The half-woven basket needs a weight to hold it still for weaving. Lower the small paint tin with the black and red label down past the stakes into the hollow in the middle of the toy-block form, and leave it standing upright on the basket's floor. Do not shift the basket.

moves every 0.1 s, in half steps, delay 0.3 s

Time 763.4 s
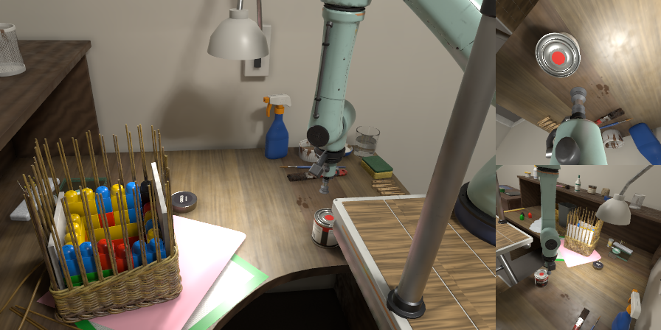C530 R557641458500600500404500528040e558500437

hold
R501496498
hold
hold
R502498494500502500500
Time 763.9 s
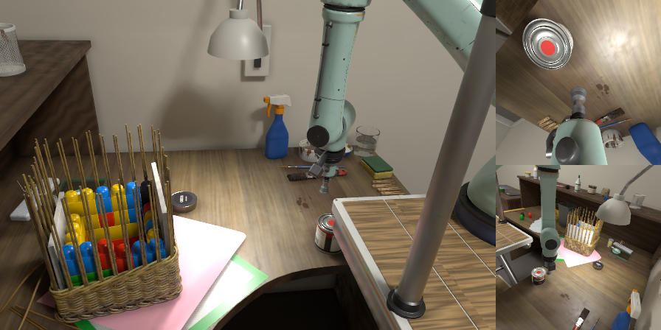C530 R557641458500600500404500528040e558500437

R505500484500512500500
R506502472500522500500
R509506462502528501500
R510512453502534501500
R512516451500538500500
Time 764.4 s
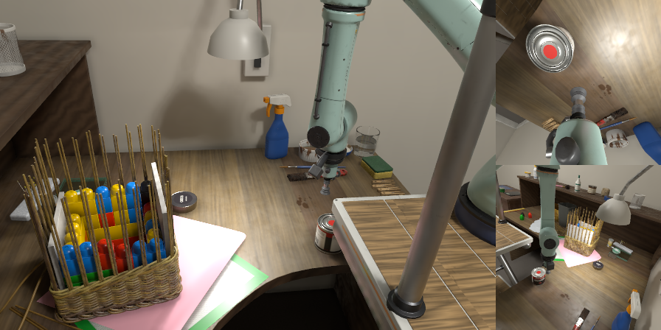C530 R557641456501600500406500534040e558500436

R510520453500538500460
R510526457500532500500
R509530464499526502500
R505526476499516502500
R503518490500506500500
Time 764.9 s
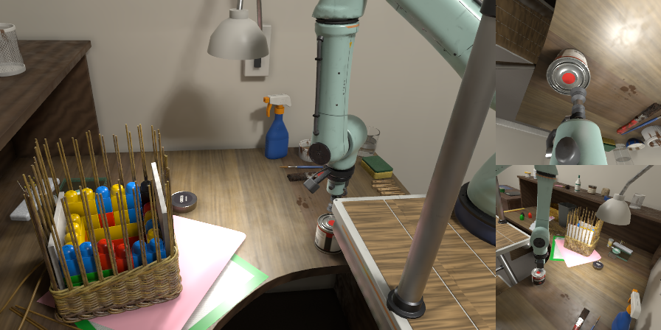C530 R560646444500600501422500563040e552504431

R500508497500502500500
hold
hold
R501482498
R498460499
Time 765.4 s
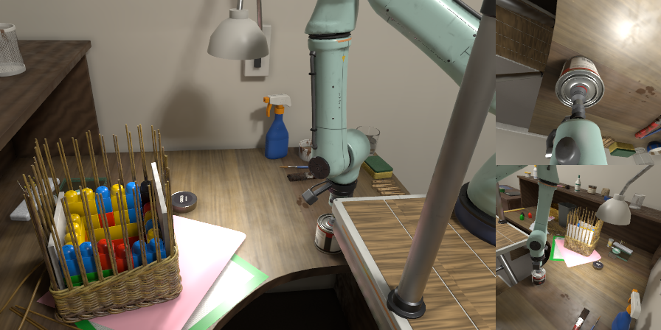C530 R560651440500600500429500571000e548510433

R488432499
R478410496500498500500
R466402495
R455404494500498500500e557426428
R445410494500496500500
